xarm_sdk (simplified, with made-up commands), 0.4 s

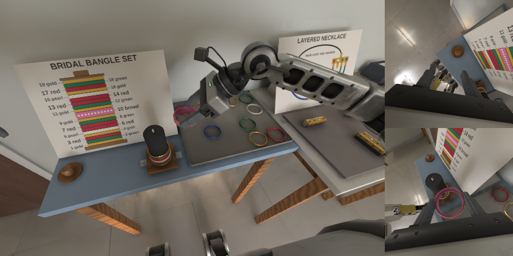R 412 -57 177, 16 68 -71, 97 -24 0, 67. L 357 354 227, 0 0 -100, 70 -71 0, 60. Base. Head -11 48. Camera 117 -16 451, 65 -13 -75, -20 -98 0
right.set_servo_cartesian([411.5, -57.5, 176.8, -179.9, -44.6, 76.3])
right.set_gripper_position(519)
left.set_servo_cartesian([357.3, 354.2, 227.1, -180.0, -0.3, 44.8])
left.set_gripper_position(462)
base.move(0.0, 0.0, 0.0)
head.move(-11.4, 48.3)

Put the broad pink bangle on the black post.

right.set_servo_cartesian([394.6, 21.7, 181.9, -179.9, -45.0, 78.6])
right.set_gripper_position(479)
left.set_servo_cartesian([357.2, 354.3, 227.0, -180.0, -0.2, 44.8])
